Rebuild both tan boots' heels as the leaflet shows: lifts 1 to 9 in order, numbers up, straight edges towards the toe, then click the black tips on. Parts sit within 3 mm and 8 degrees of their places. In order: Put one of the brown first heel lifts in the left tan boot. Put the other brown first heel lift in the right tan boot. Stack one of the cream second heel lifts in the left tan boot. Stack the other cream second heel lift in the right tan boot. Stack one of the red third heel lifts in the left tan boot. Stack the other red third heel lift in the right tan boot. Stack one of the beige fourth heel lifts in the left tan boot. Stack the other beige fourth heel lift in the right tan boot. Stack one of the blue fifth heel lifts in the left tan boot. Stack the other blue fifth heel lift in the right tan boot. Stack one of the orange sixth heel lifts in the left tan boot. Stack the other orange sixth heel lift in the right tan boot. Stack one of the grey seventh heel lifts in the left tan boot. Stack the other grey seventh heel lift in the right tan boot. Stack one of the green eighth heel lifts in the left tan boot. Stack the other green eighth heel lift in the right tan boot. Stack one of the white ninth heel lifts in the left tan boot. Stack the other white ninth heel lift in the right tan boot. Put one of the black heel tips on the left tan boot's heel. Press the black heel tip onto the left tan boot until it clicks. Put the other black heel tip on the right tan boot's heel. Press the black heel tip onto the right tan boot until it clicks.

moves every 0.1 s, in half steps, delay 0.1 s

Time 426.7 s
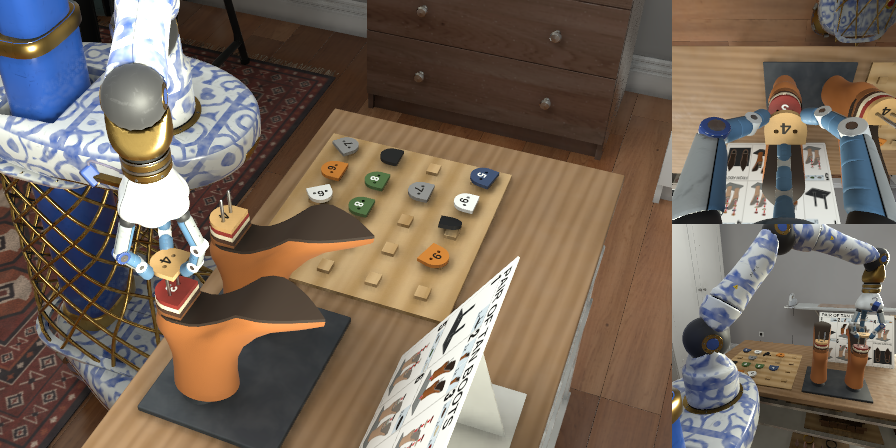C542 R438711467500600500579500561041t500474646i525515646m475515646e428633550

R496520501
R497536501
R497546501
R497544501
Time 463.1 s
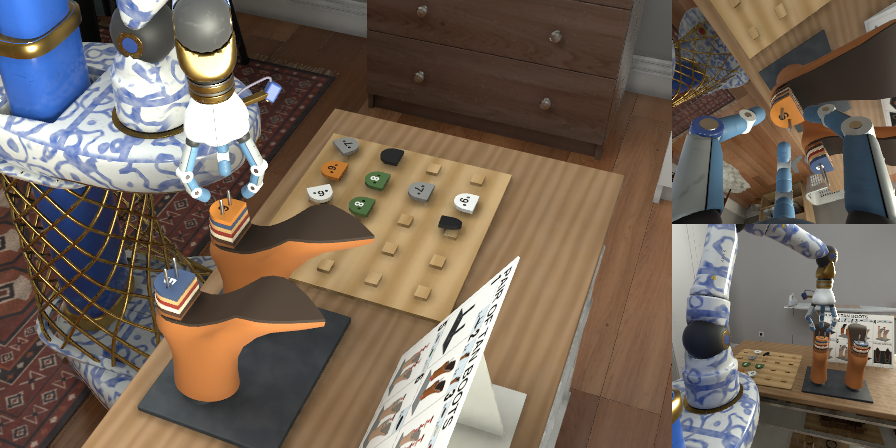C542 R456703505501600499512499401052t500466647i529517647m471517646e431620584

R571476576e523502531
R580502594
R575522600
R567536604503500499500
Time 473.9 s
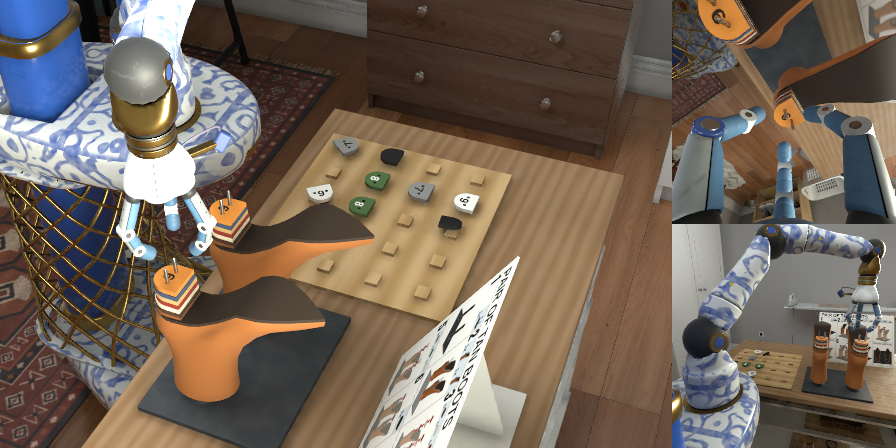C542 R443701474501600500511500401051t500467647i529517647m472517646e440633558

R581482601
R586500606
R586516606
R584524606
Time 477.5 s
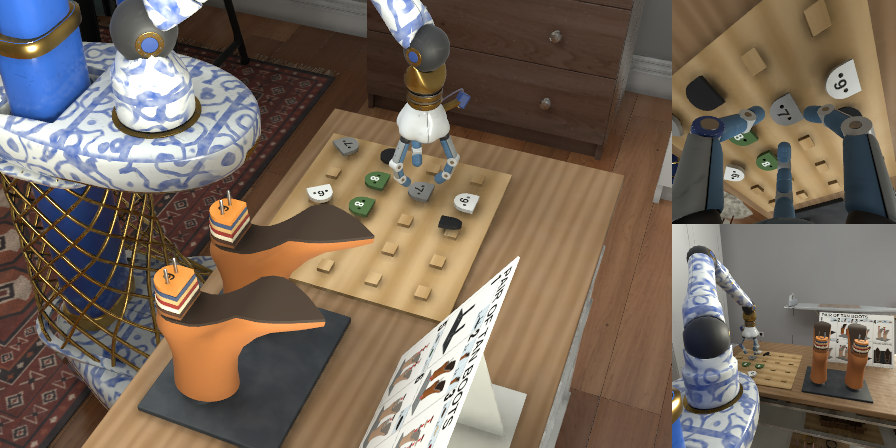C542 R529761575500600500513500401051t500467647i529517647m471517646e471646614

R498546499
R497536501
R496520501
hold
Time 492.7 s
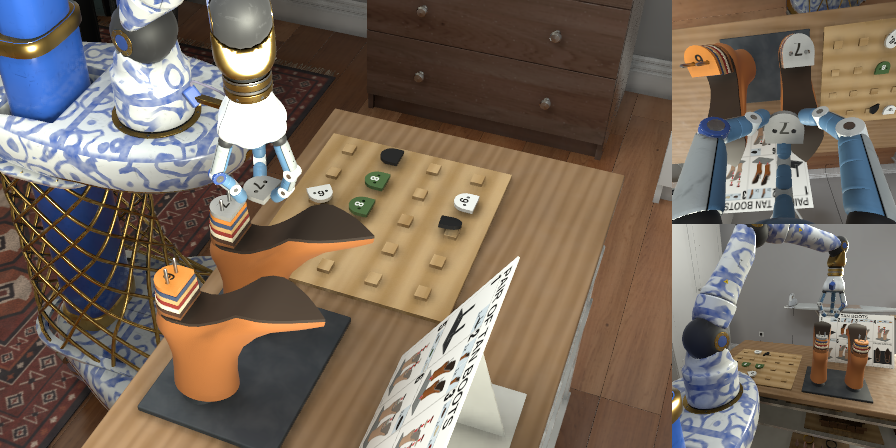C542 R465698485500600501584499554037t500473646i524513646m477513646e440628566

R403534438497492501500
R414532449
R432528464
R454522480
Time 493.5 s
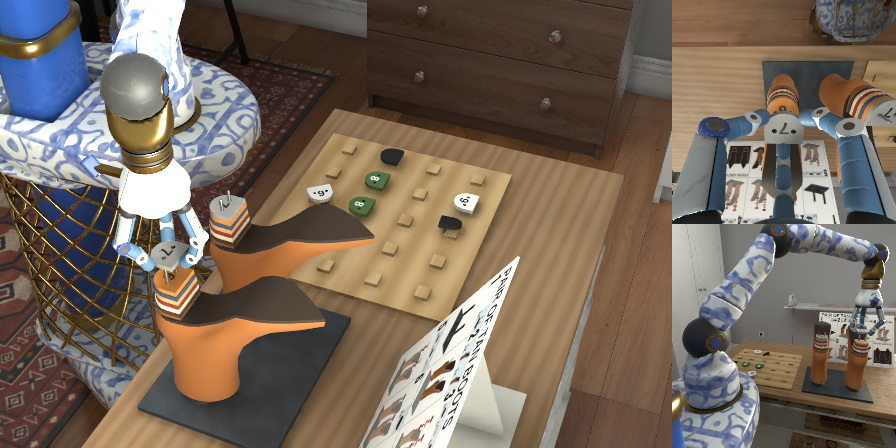C542 R438708468500600500580500560037t500473646i523514646m477512646e434635551

hold
R497502501
hold
hold
hold
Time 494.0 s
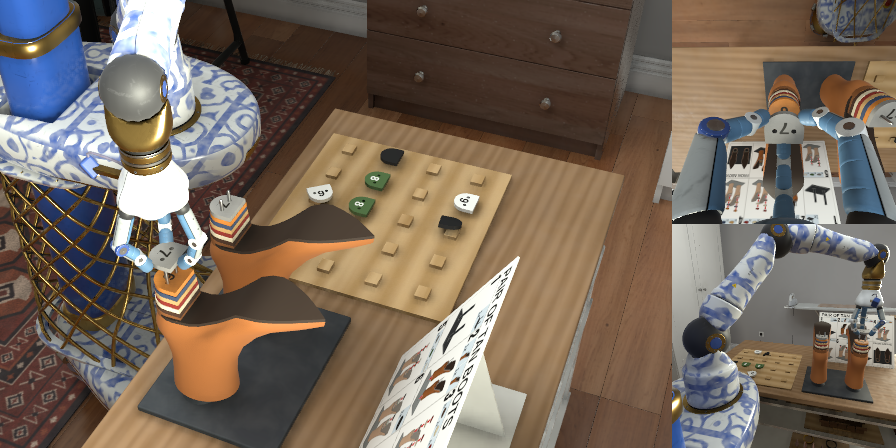C542 R438708468500600500580500560037t500474646i523514646m477513646e434635551

R497502503
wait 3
R498506499499498502500
R498512499
R498512499499498502500
R496510501
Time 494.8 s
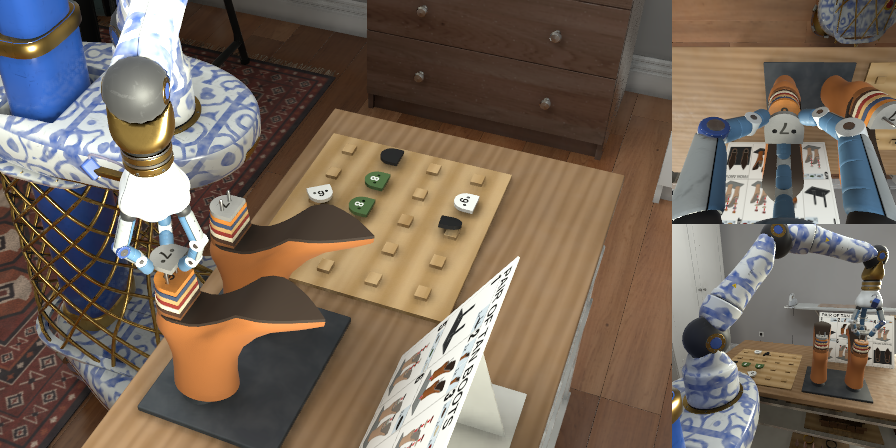C542 R438710467499600500579501561037t500474646i523514646m477513646e435635551

R497510501
R497508501
hold
hold
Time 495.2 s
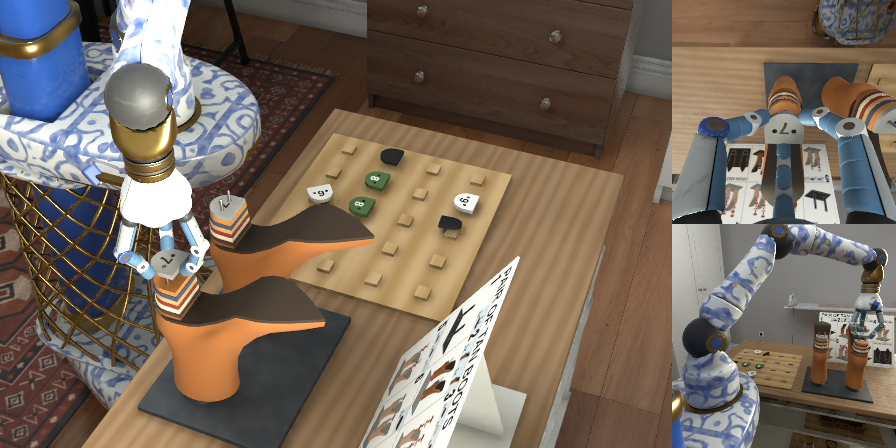C542 R438711467498600500579501561037t500474646i523514646m477513646e435635551

R497520501
R497534501
R497530501
R497518503
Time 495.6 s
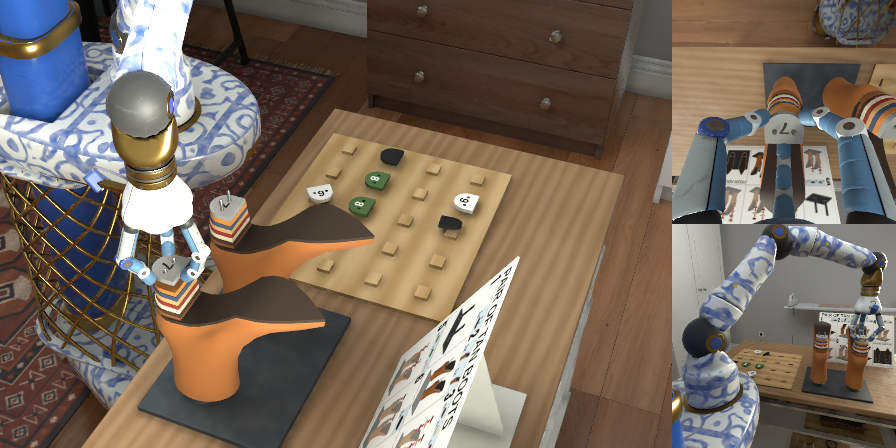C542 R438715467498600500579501561037t500474646i523514646m477513646e436636550

R497510503
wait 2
R496502501t500507498i491495497m510495497
Rt500499500i499500500m501500500
R497502501i501500500m499500500
Rt500499500i501501500m499500500
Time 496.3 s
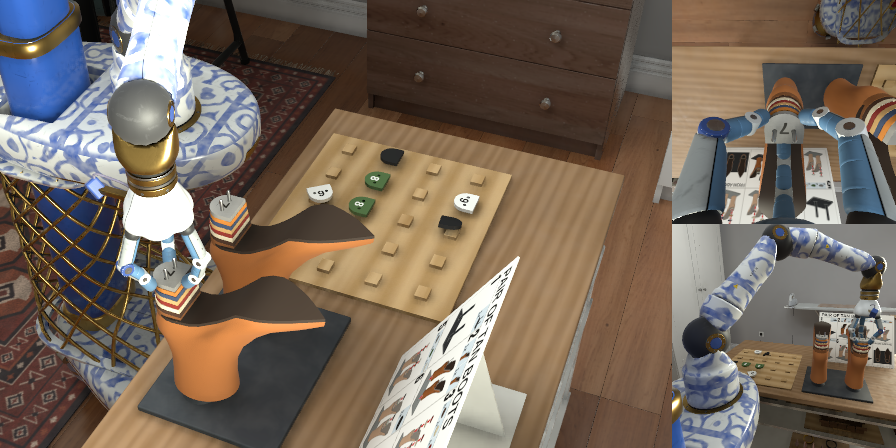C542 R438716467499600500579501561040t500472646i524514646m476514647e436636550

Rt500498500i501501500m499501500
R496498501t500498500i502501500m498501500
R496478501t500497500i503501500m497502500
R499456504i502501500
R509434516t500498500i502501500e520504505
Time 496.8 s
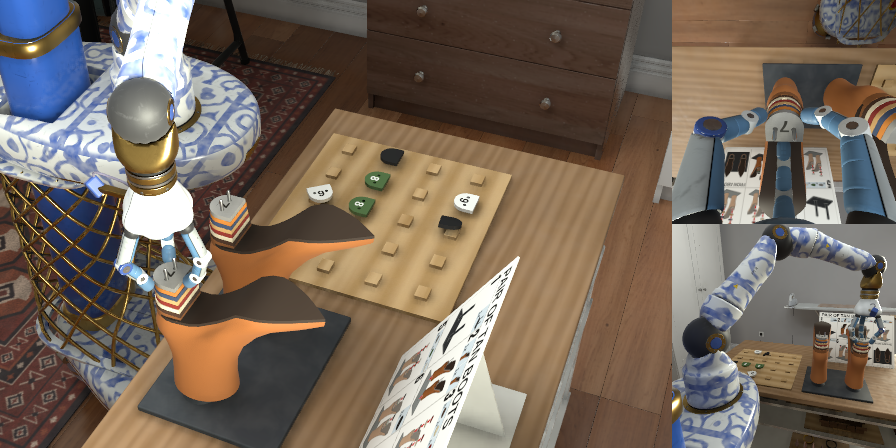C542 R438715467498600500579501561046t500469646i527516646m473515647e435636550

R524424529
R548438557t500499500
R566462583
R578488597
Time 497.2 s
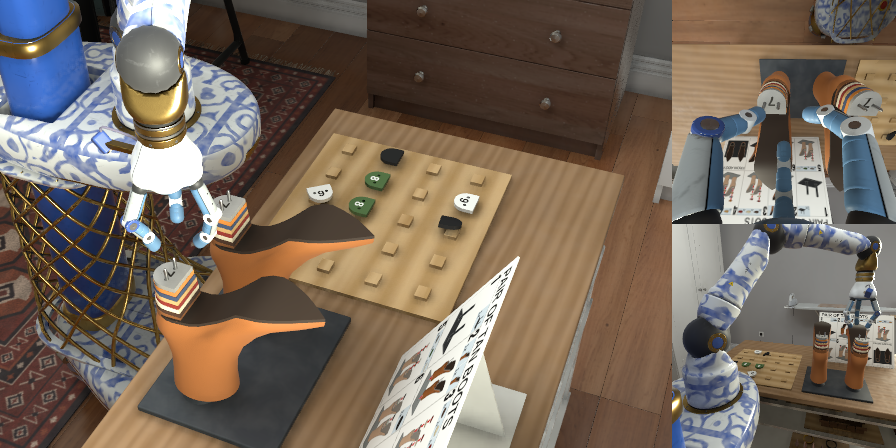C542 R444701473499600499579502561049t500467646i528516646m472516647e436631558

R581508602503500499500
R578522604
R574532602e526494547
R572540604e528498542
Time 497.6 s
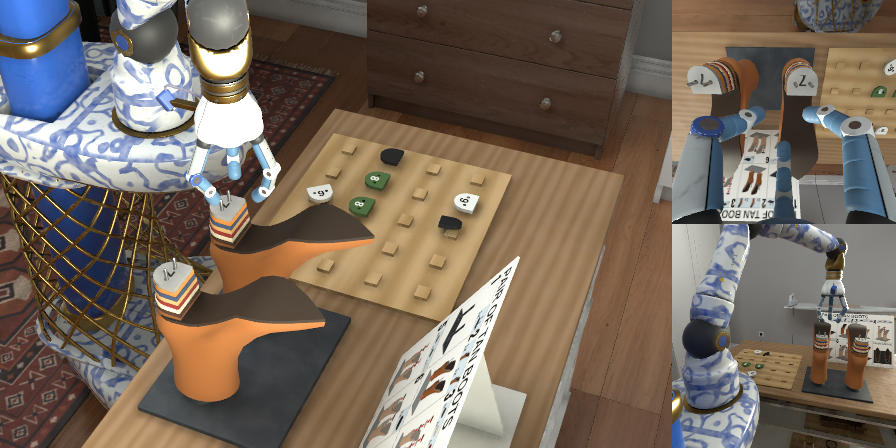C542 R464702497499600499579501561050t500467646i528517646m472516647e434622578

R567544604e526502535
R563550605501502498500e529506527
R561554604e534508523
R557558603e544512520
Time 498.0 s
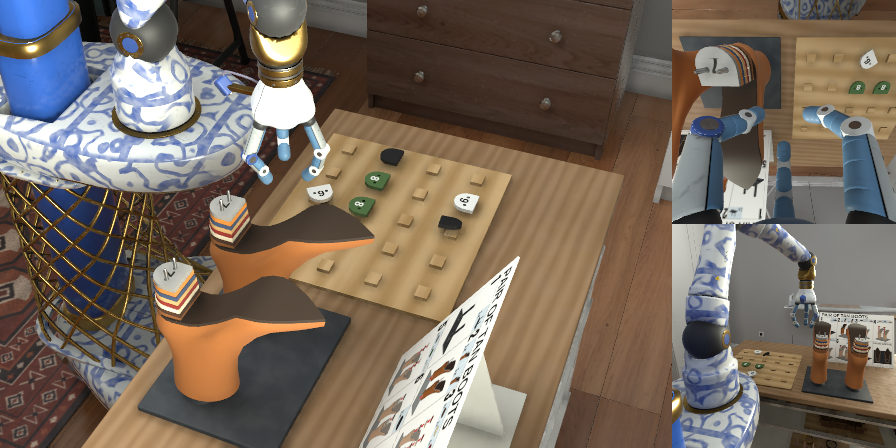C542 R479712519499600499579501561050t500467646i528517646m472516647e432619588

R553564601503500499500
R548568599
R546574599
R543580596
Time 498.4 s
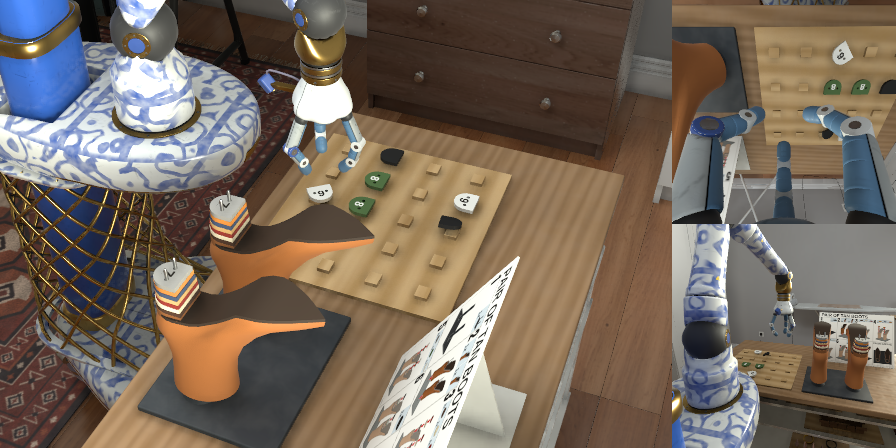C542 R489724538499600500579501561050t500467646i528517646m472516647e435620591

R539586588
R535594582
R529594569e596552517
R519586549e590554510
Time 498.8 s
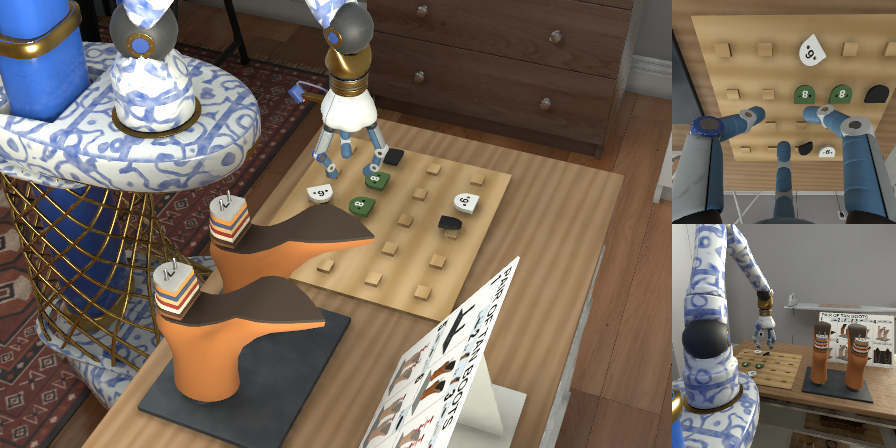C542 R499743557499600500580501561050t500467646i528517646m472516647e445624596

R510572531e578550500
R504552514
R501532504
R499518502
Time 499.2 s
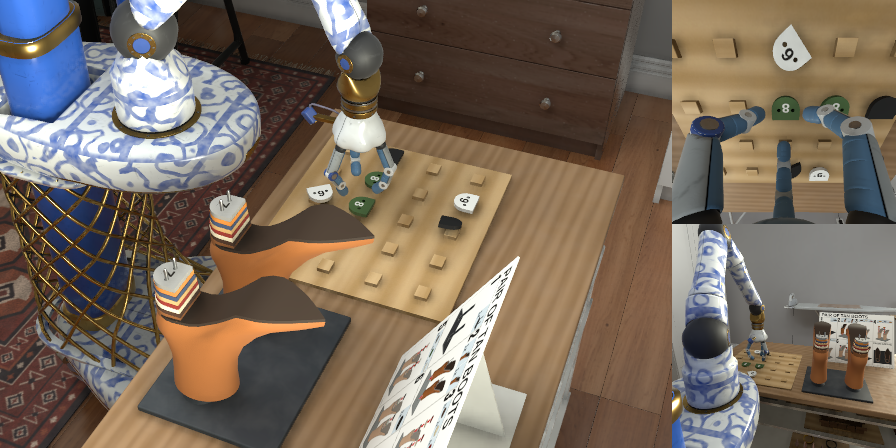C542 R502758565499600500580501561050t500467646i528517646m472516647e456630598

R497510501499500497500
hold
hold
hold
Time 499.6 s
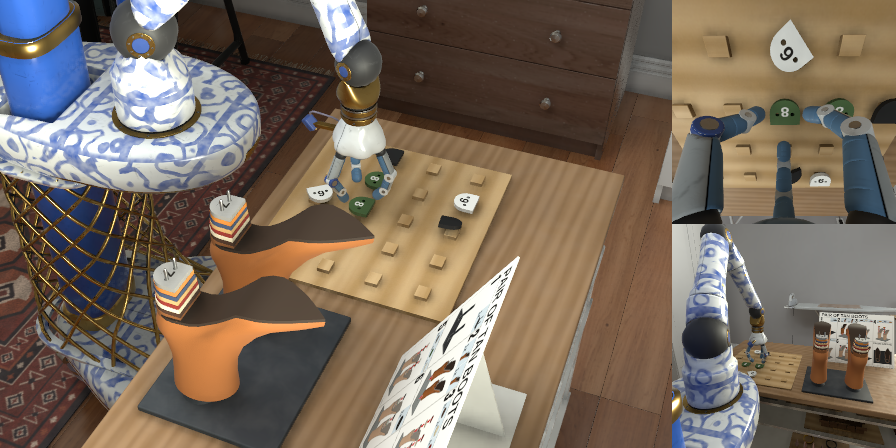C542 R502761565500600500580500561050t500467646i528517646m472516647e458631597

hold
hold
hold
R498498499
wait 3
R497522501
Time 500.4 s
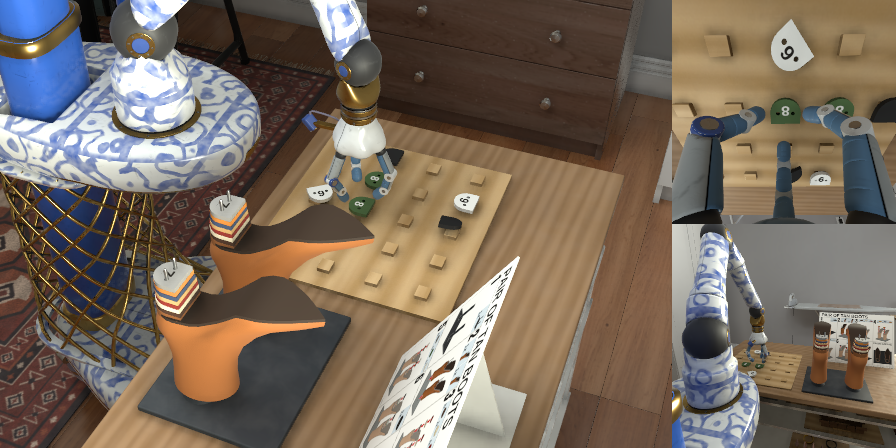C542 R502760565500600500580500561050t500467646i528517646m472516647e457631597

R497542501
R498546499
R497536501
R497520501
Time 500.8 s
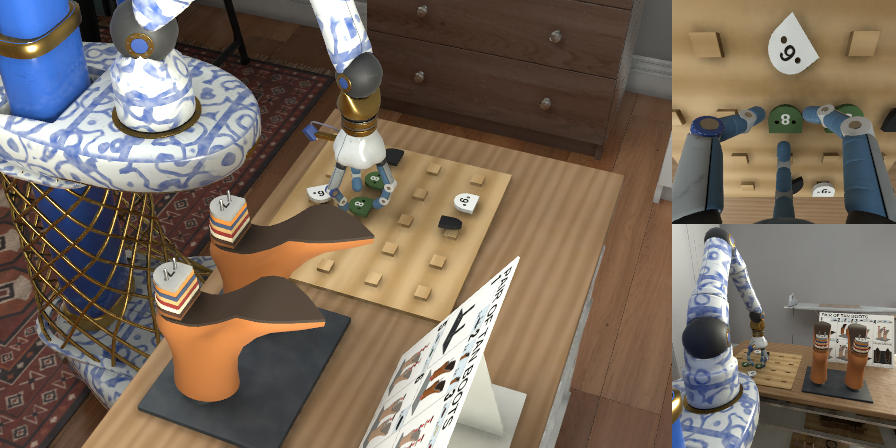C542 R502768565500600500580500560050t500467646i528517646m472516647e463635594

hold
R497502501
hold
hold
hold
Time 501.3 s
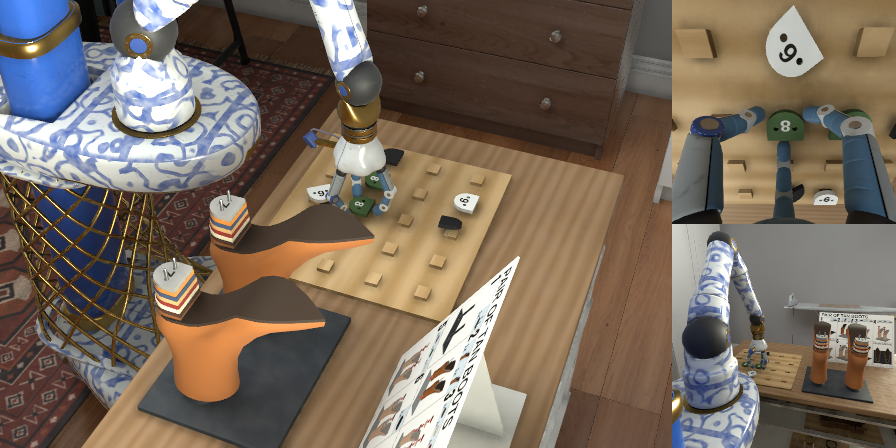C542 R502770565500600500580500561050t500467646i528517646m472516647e463636594

R498502499t500504500i496498500m505497500
hold
R497504501t500504500i496498500m505497500
Rt500504500i496498500m505498500
Rt500504500i496498500
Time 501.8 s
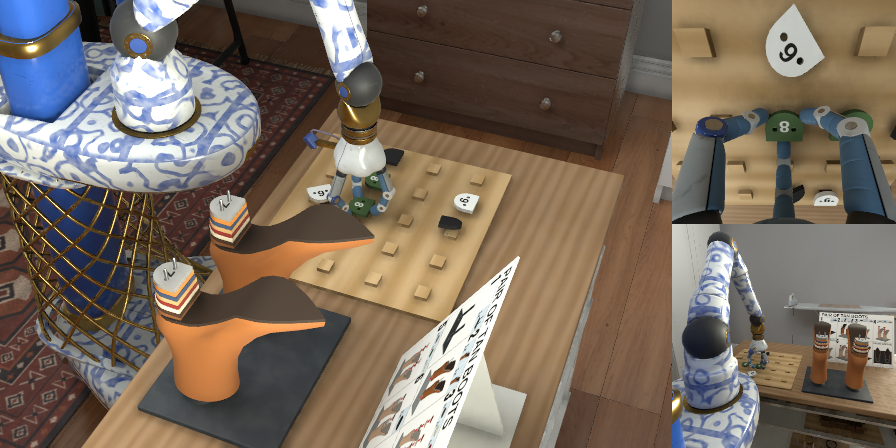C542 R502770565500600500580500561041t500471646i525515646m476513647e464636594

R497496501t500502499i497498499m504498498
R497478501t500507497i490494496m511493495
R496454499t500513495i483490492m518489491
R495424496t500515494i481489490m519489490
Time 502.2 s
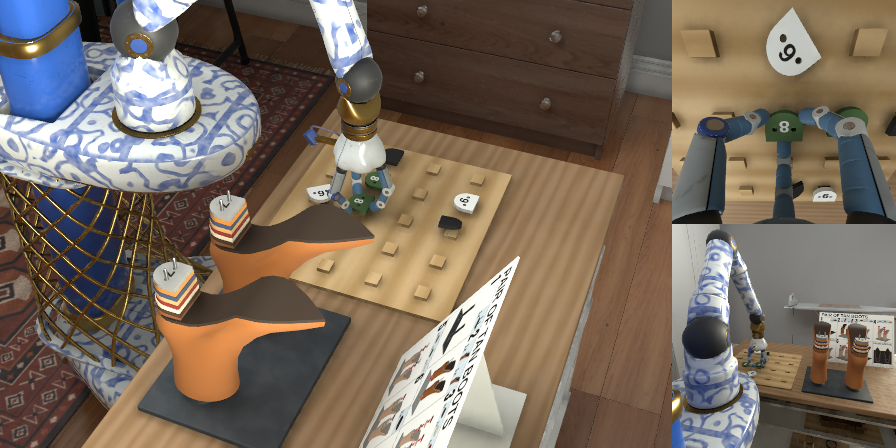C542 R502765565500600500580500560037t500473646i524513646m478512646e460633595

R494400492i481490491e468474518
R491382482i482491492e459472513
R488376473e457476502
R483376458e463482491
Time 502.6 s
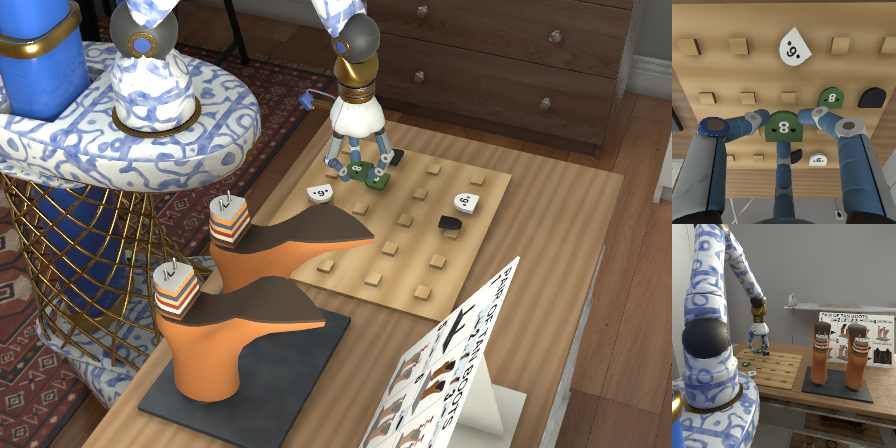C542 R501742561501600500580500561036t500473646i523513646m478512646e445623598

R478380448
R470386434
R463398424
R456410415499502502500
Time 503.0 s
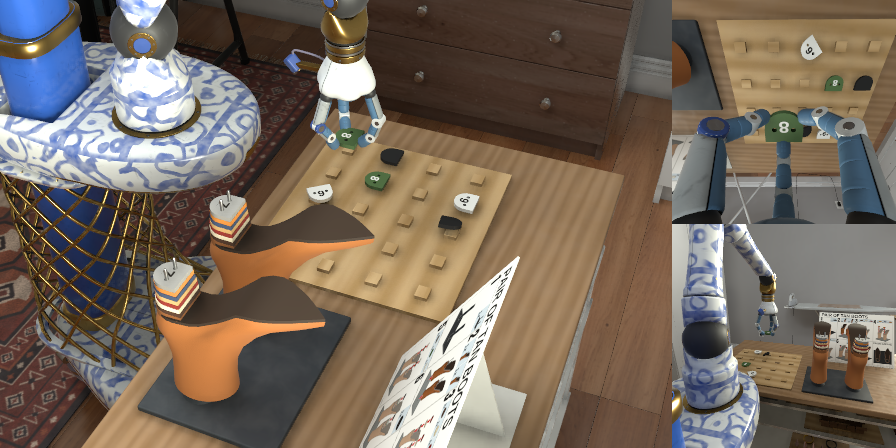C542 R496718548501600500580500561036t500473646i523513646m478512646e431618595

R445422409
R434436403
R426452402
R415466403
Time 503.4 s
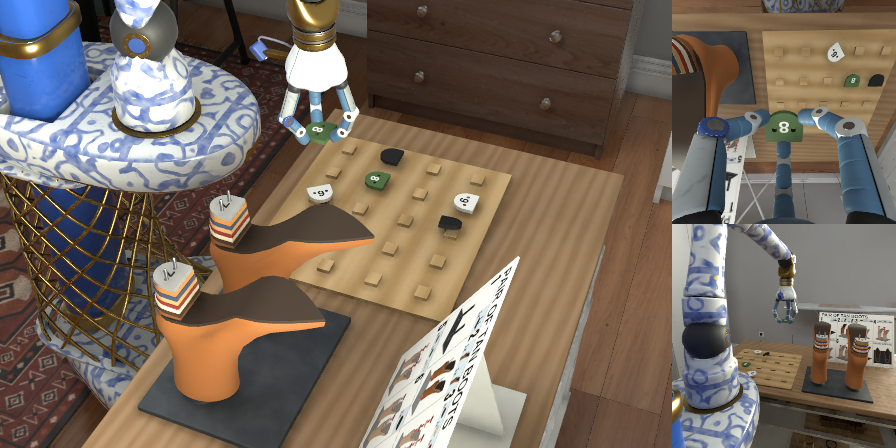C542 R483704527500600500580500560036t500473646i523513646m478512646e427617590

R409480409
R403496415498502499500
R404512422e548520460
R419522442
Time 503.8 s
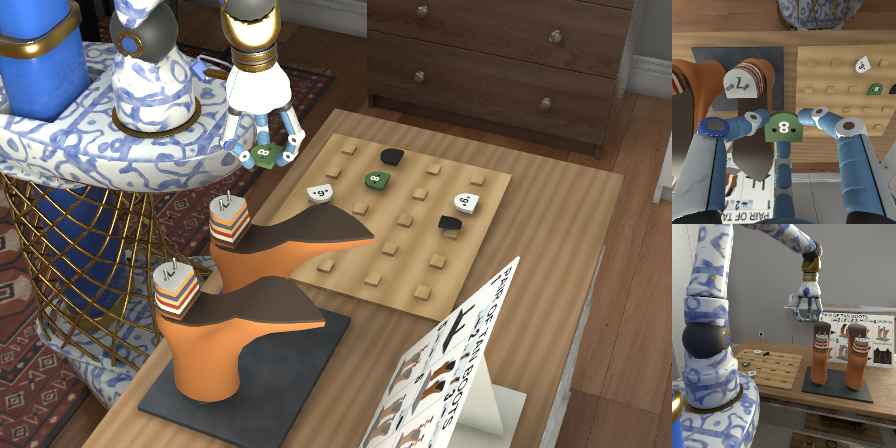C542 R466702511501600500580499559036t500473646i523513646m478512646e426618586

R436526459
R455524476
R475520487
R487512495
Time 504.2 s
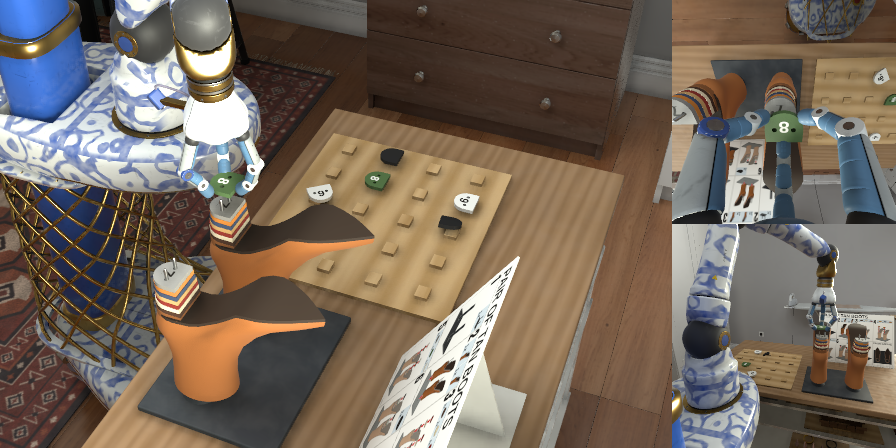C542 R454707502501600500580499559036t500473646i523513646m478512646e429619581

R490506499
hold
R497502501
hold
hold
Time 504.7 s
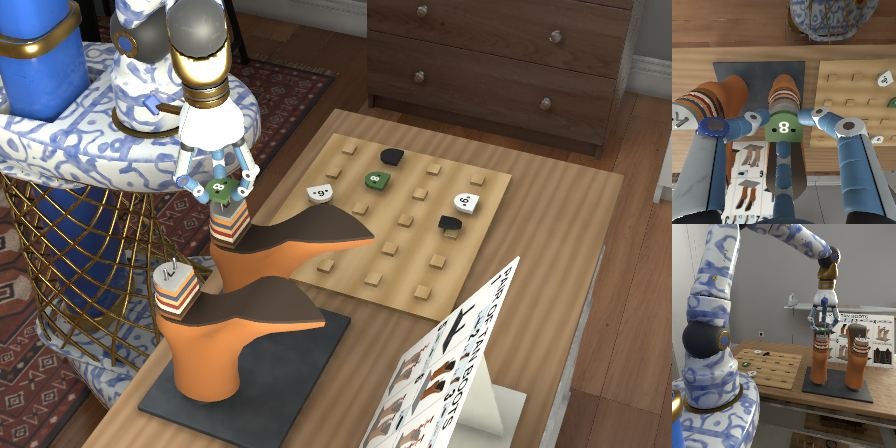C542 R453708502501600500580500559036t500473646i523513646m478512646e429620580

R500502500499498502500
R500504500
R500508500
R497510501498500499500
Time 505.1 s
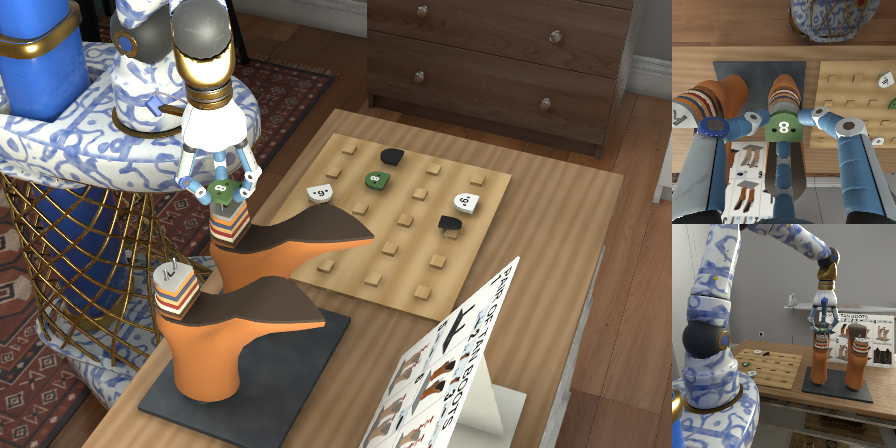C542 R453709502500600500580500560036t500473646i523513646m478512646e430620580

R497508501
R497506503
hold
R496502501
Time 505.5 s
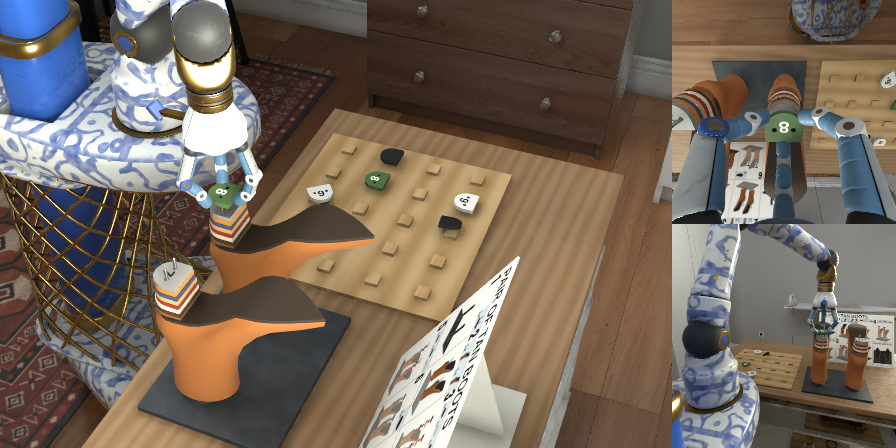C542 R453710502500600499580501560036t500473646i523513646m478512646e430620580

hold
hold
R497510501
R497520501
R497520501
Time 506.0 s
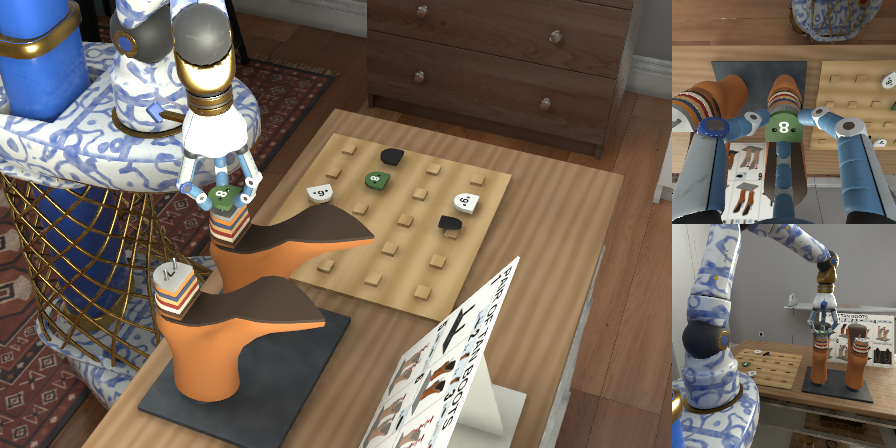C542 R453713502500600499580501560036t500473646i523513646m478512646e431620579

R497514501i481492492m518489491
hold
hold
hold
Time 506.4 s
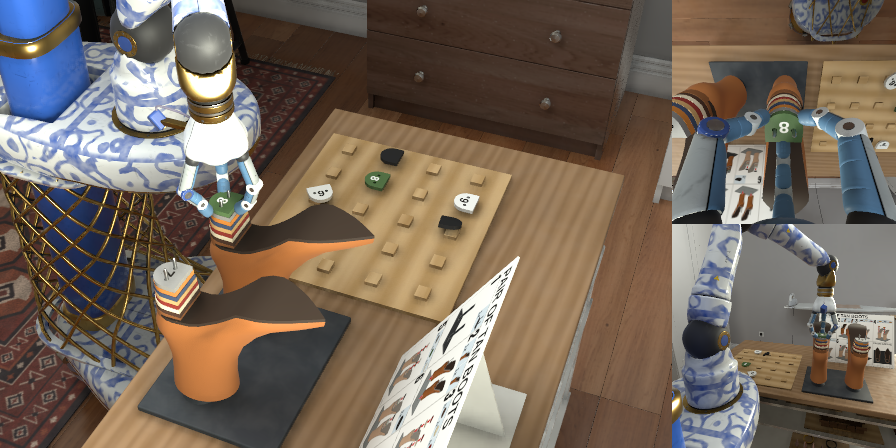C542 R453714502500600499580501560036t500473646i523514646m478512646e431621579

Rt500507497i491495496m510495496
R497500501t500499500i500499500m501500500
Ri501500500m499500500
Rt500499500i501501500m499501500
Rt500499500i501501500m499501500
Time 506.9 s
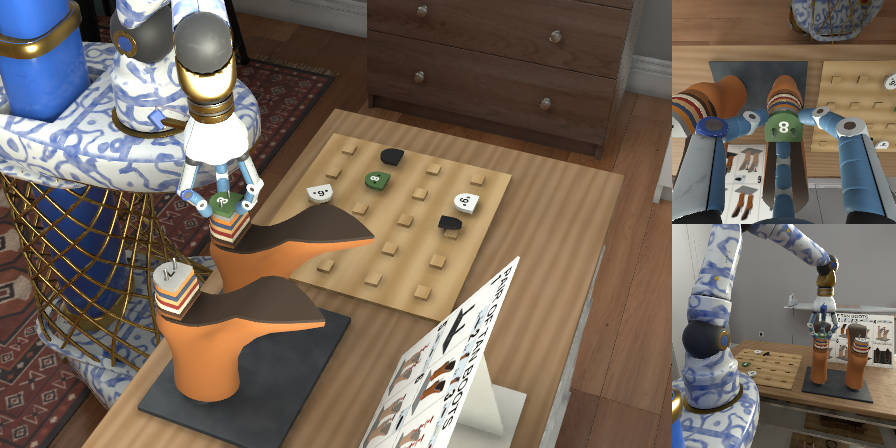C542 R453714502500600499580501560040t500472646i524514646m476513647e431621579

R496496501t500498500i502502500m498501500
R497478501t500497500i502502500m497501500
R501458504i502501500m496502500
R515440512t500498500i502501500m497502500
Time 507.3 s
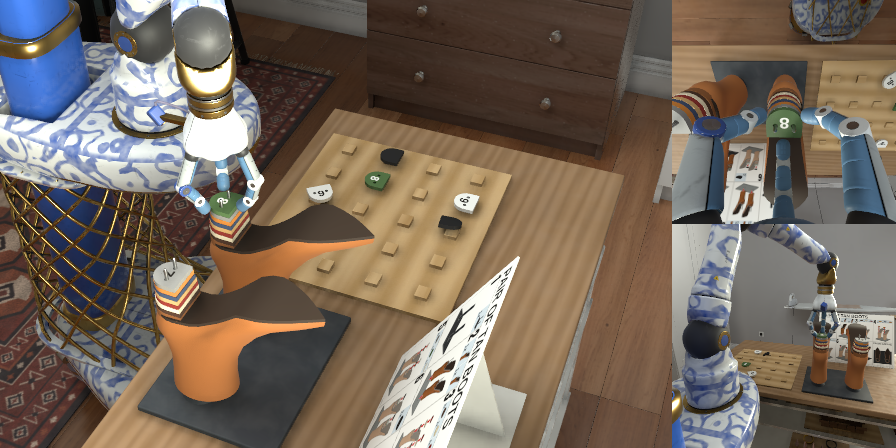C542 R454709502500600499580501560046t500468646i527516646m473514647e429620580

R533436522m498502500
R561456543
R584484561502500501500
R594512575
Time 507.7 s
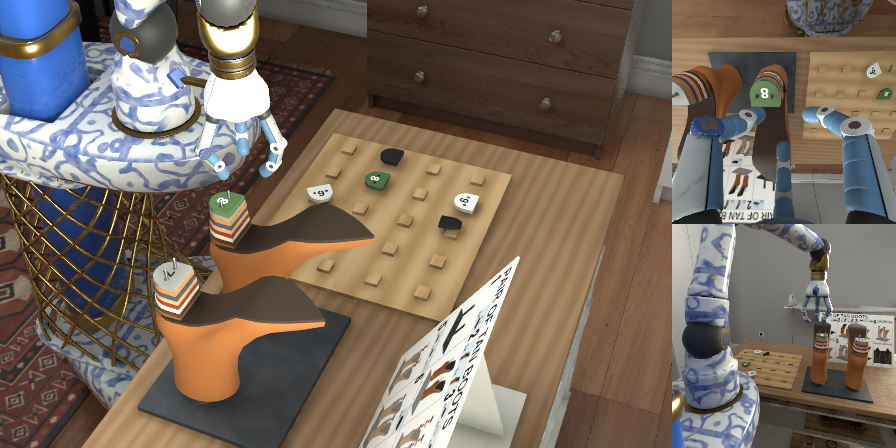C542 R466700510499600499580501560050t500467646i528517646m471516647e427618585

R590530580e559516514
R583542584e562516515
R579552589501500498500e565518514
R569558592
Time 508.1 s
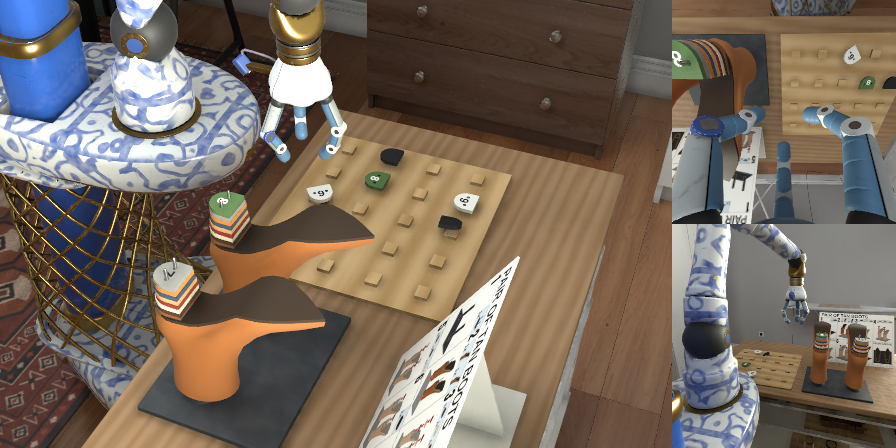C542 R486709527499600499580501560050t500467646i528517646m471516647e431619590

R562560594
R555564596
R550568594
R543572596
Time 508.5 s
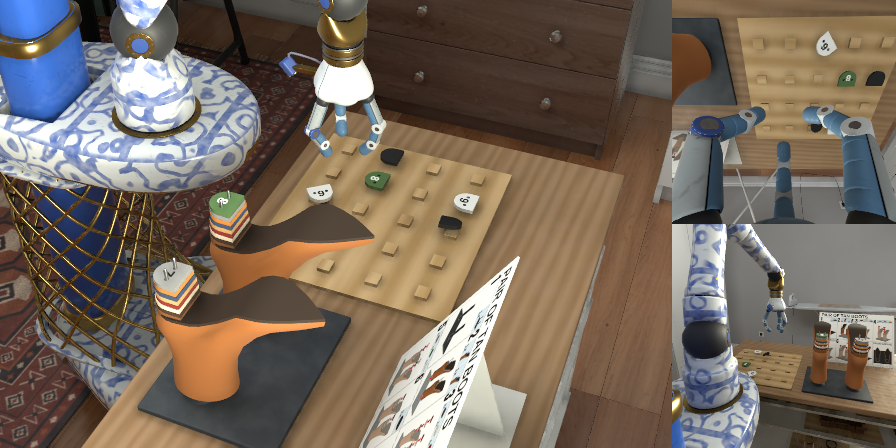C542 R497721545499600499580501560050t500467646i528517646m471516647e435620594

R538574598
R532578596e581538530
R526582594503500499500e584542534
R520584588
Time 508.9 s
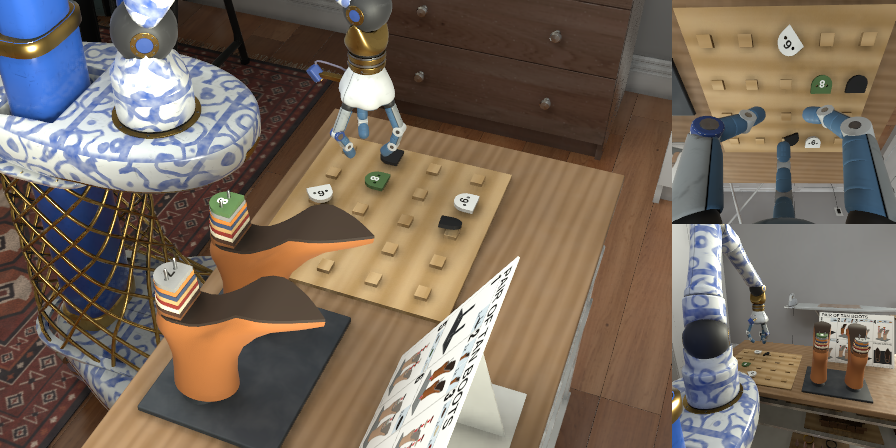C542 R506738565499600499580501560050t500467646i528517646m471516647e444623600

R514584581
R509574560
R504562542
R500544523
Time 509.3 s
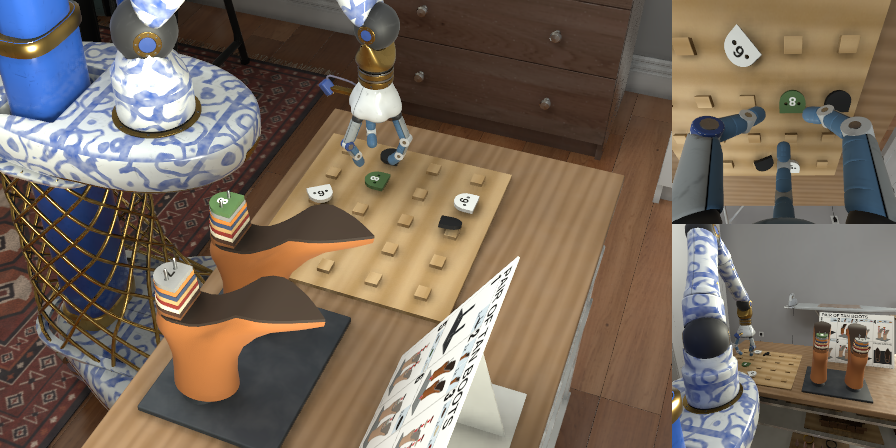C542 R509755580499600500580501560050t500467646i528517646m471516647e454629606

R498528512
R497516503
R499508502
hold
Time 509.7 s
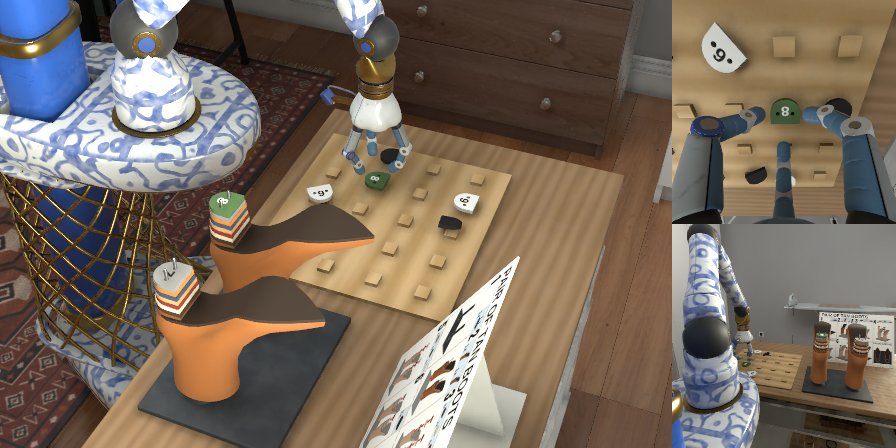C542 R509760583500600500580500560050t500467646i528517646m471516647e458632607

hold
hold
R497522501
R499542502498498499500
R499546502
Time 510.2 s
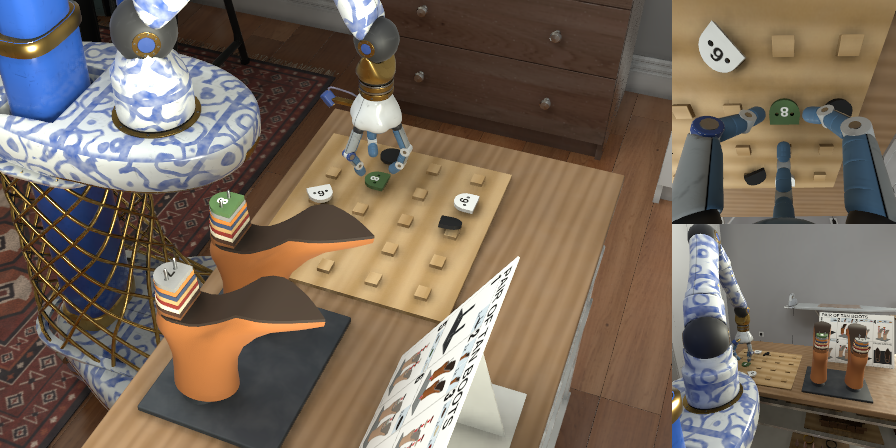C542 R509762583500600500580500560050t500467646i528517646m471516647e460633606

R497538501
R497522501
R498508499
hold
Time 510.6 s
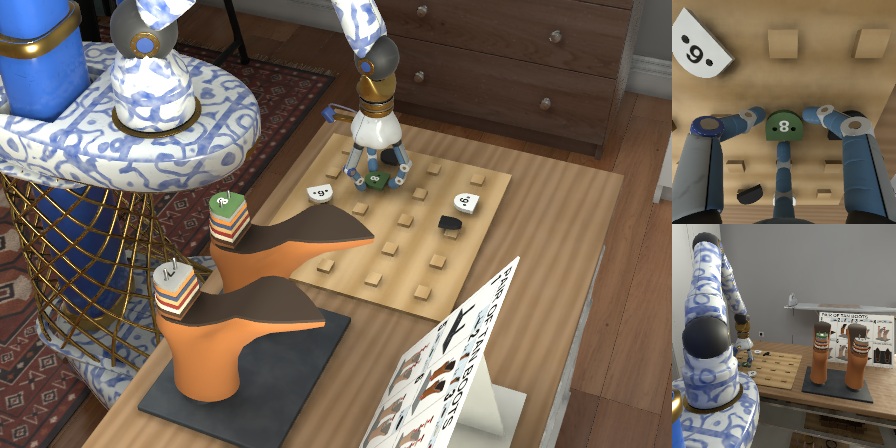C542 R510770583500600500579500561050t500467646i528517646m471516647e465637606

hold
R497502501t500502501i498499501m503499500
Rt500507501i497498501m505498500
R497502501t500504500i496497500
R497502501t500506500i495497500m505497500
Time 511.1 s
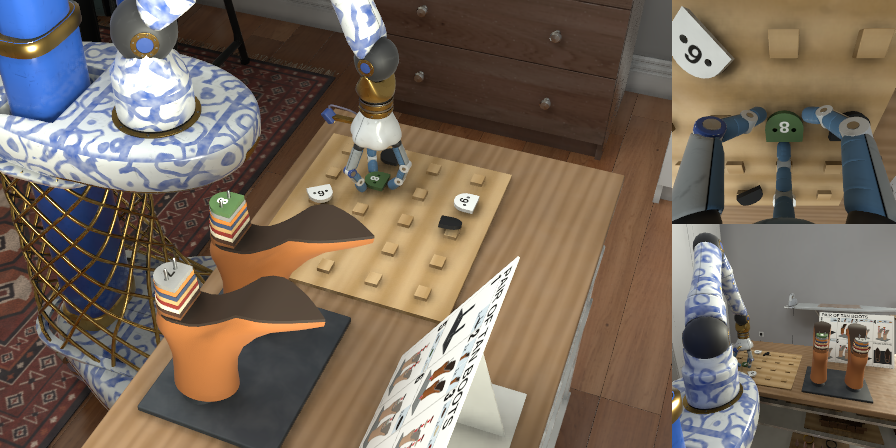C542 R510770583500600500579500561046t500470647i527516647m473515647e465637605

Ri495497500m505497500
R497498501t500506498i493496497m507496497
R497478501t500511495i486492493m514492493
R498452499t500515493i481489490m519489490e495496507
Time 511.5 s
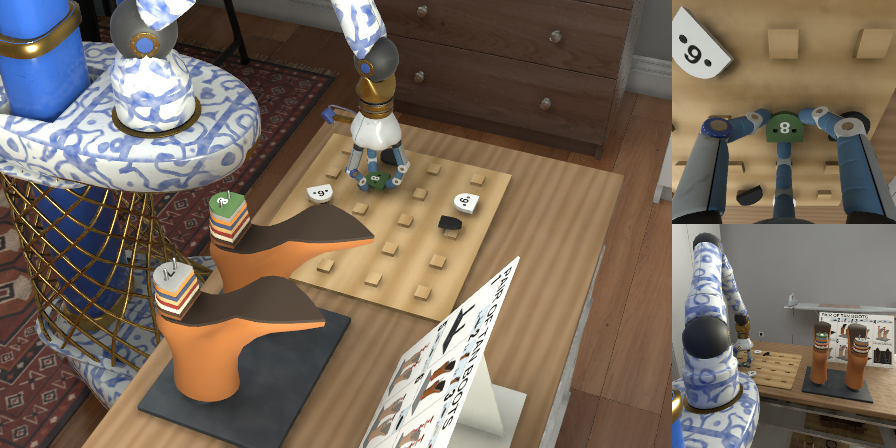C542 R510770583500600500579500561038t500474647i524514647m476514647e464636606

R496418492e476482507
R495392483e462472499
R492378468500500500500e457470489
R489376452e462476480
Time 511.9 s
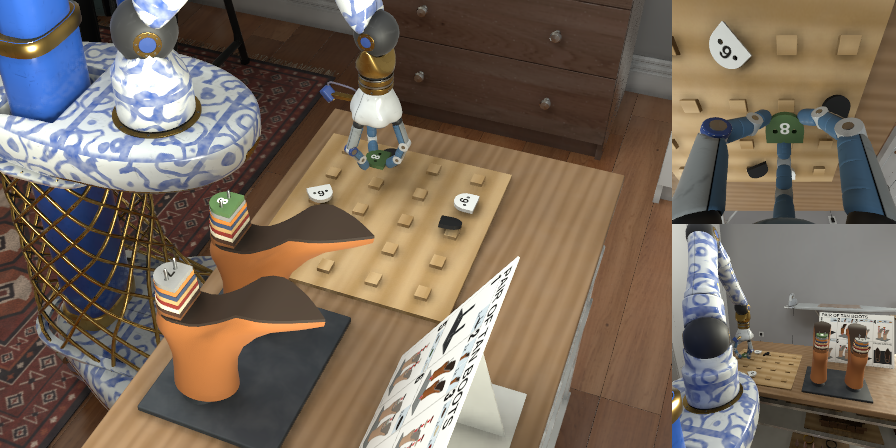C542 R510754581500600500579500561036t500475646i523513646m477513646e454629607

R485382433e475484474
R482388419
R476402405
R471414395
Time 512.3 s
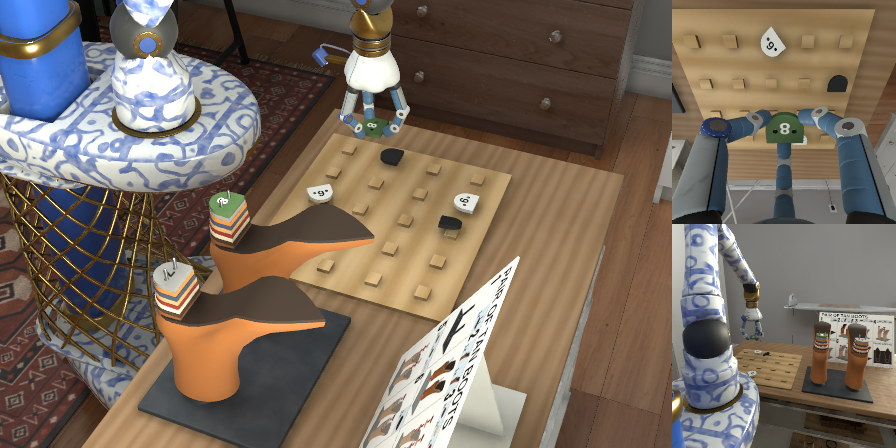C542 R507729568501600500579499561036t500475646i523513646m477513646e440621601

R463424387
R457436385
R451446381
R445456383497502501500
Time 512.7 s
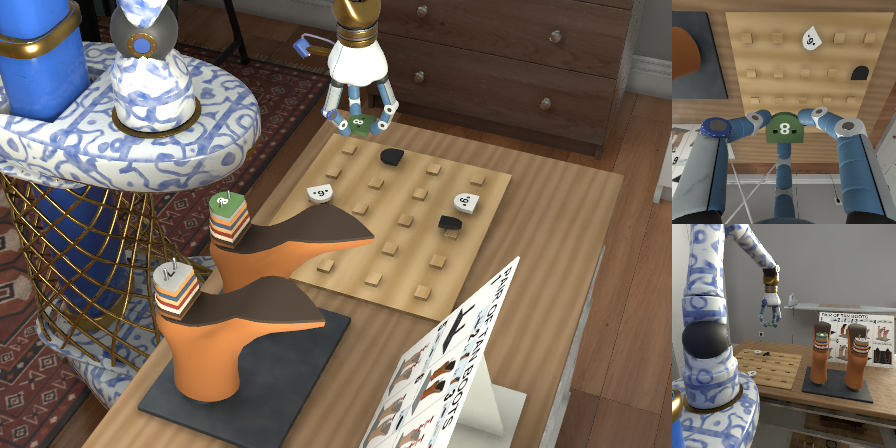C542 R501713545500600500579499561036t500475646i523513646m477513646e435619594

R437462383
R432468385e558530450
R426476385e558534444
R422484390e552536436
